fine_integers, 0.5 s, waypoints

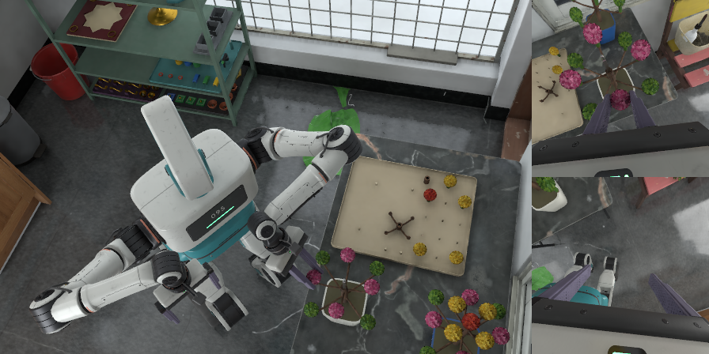R 299 -200 329, 0 0 -100, 0 -100 0, 128. L 437 94 241, 49 19 -85, 34 -94 -1, 39. Base. Camera 865 -186 1671, -46 23 -85, 63 76 -14
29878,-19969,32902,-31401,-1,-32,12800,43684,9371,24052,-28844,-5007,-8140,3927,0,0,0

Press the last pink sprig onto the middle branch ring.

30018,-19929,32873,-31403,0,1,12800,44009,9600,24476,-29285,-5132,-7244,2930,-11,-1,-1
